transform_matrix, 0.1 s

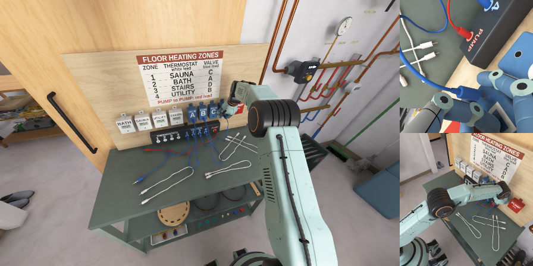R 702 -178 177, 37 1 -93, 93 2 37, 37, tips 0 28 102, 22 12 146, -22 13 147. Base. Camera 53 186 685, 72 -21 -66, -28 -96 0
matrix: -0.028 0.928 0.371 0.702 1.000 0.024 0.014 -0.178 0.004 0.372 -0.928 0.177; gripper: 0.037; thumb: 0.000 0.028 0.102; index: 0.022 0.012 0.146; middle: -0.022 0.013 0.147
base: 0.000 0.000 0.000

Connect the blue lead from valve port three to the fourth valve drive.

matrix: -0.019 0.928 0.371 0.691 1.000 0.017 0.011 -0.178 0.004 0.371 -0.928 0.182; thumb: 0.000 0.029 0.102; middle: -0.022 0.014 0.147
